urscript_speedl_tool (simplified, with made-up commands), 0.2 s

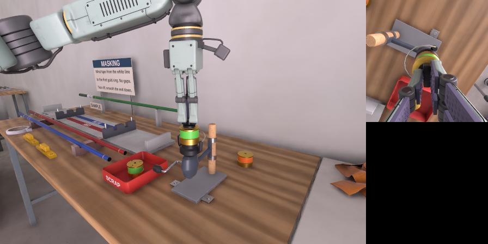R 10 107 432, 0 100 0, -25 0 -97, 10. Camera 309, -1 28 96, 100 3 0

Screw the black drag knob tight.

speedl(in_tool([-0.001, 0.002, 0.000, -0.01, 0.00, 2.24]), a=5)
rq_move(238)
